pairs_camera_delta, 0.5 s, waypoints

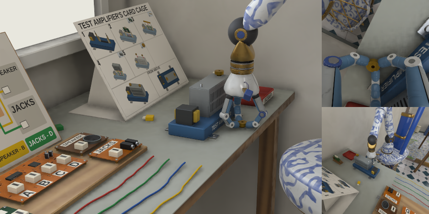R 209 51 1412, 2 95 32, -88 -13 45, 18, tips 0 -22 133, 13 7 132, -12 7 132. Camera 503, -2 -95 -32

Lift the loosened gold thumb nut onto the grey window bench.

position x=+0 y=+0 z=+0 rotation rx=+0.1 ry=-0.1 rz=+0.0 grip=-15 thumb thumb_x=+0 thumb_y=+8 thumb_z=-5 index index_x=-5 index_y=-6 index_z=-4 middle middle_x=+4 middle_y=-5 middle_z=-3
